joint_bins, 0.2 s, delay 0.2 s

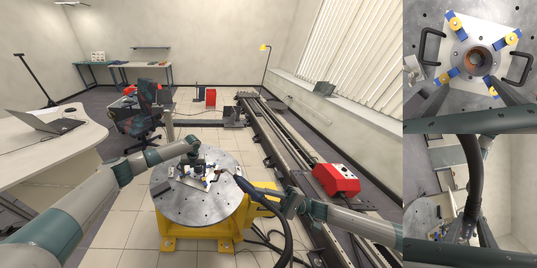R joints 29 70 -69 104 7 56 -27, 448 -224 225, 17 97 16, 32 -20 93, 34. L joints 65 14 -78 73 65 -88 57, 667 44 61, 0 0 -100, -1 -100 0, 111. Torso joints 709. Base. Head 0 35. Camera 144 -3 750, 81 0 -58, 0 -100 0

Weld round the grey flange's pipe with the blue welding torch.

128 128 128 128 128 128 128 47 130 129 126 124 131 130 94 221 128 128 128 128 128 128
